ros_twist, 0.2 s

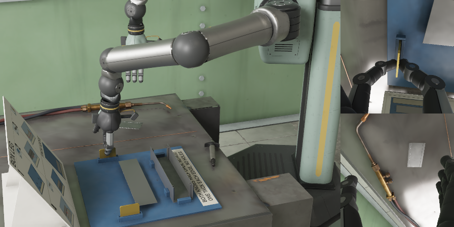R 559 -3 654, 0 0 -100, 0 100 0, 126, tips 0 -75 145, 23 74 147, 0 74 147, -23 74 147. L 609 342 511, 13 -3 -99, -38 92 -8, 0, tips 0 10 146, 23 -104 128, 0 -6 145, -23 -102 129. Base. Camera 238 1800 1330, 10 -90 -42, -99 -11 -1

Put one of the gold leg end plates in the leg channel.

right_twist: {linear: {x: 0.000, y: 0.000, z: 0.000}, angular: {x: 0.00, y: 0.00, z: 0.00}}
right_gripper: {position: 0.126}
right_thumb: {thumb_x: 0.000, thumb_y: 0.000, thumb_z: 0.000}
right_index: {index_x: 0.000, index_y: 0.000, index_z: 0.000}
right_middle: {middle_x: 0.000, middle_y: 0.000, middle_z: 0.000}
right_ring: {ring_x: 0.000, ring_y: 0.000, ring_z: 0.000}
left_twist: {linear: {x: 0.000, y: 0.000, z: 0.000}, angular: {x: 0.00, y: 0.00, z: 0.00}}
left_gripper: {position: 0.000}
left_thumb: {thumb_x: 0.000, thumb_y: 0.000, thumb_z: 0.000}
left_index: {index_x: 0.000, index_y: 0.000, index_z: 0.000}
left_middle: {middle_x: 0.000, middle_y: 0.005, middle_z: -0.005}
left_ring: {ring_x: 0.000, ring_y: 0.000, ring_z: 0.000}
cmd_vel: {linear: {x: 0.000, y: 0.000}, angular: {z: 0.00}}
